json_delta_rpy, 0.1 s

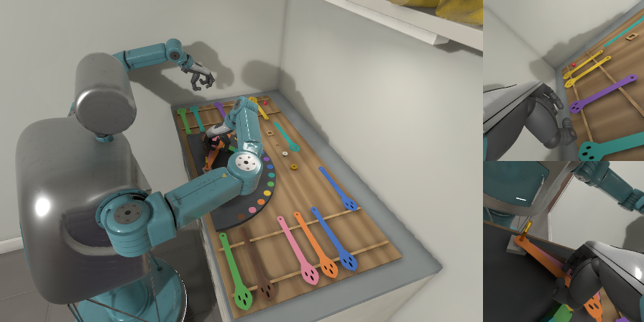R 510 74 40, -2 -2 -100, -66 75 0, 6, tips 18 31 107, 18 60 108, 6 43 71. L 630 404 123, 0 0 -100, -100 -1 0, 13, tips 18 -27 106, 17 -67 107, 6 -44 74. Base. Camera 139 -651 719, 41 62 -67, 83 -55 1

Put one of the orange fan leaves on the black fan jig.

{"right": {"grip": 0.05, "thumb": {"thumb_x": -0.4, "thumb_y": -1.3, "thumb_z": 1.1}, "index": {"index_x": -0.1, "index_y": 1.9, "index_z": 0.8}}}
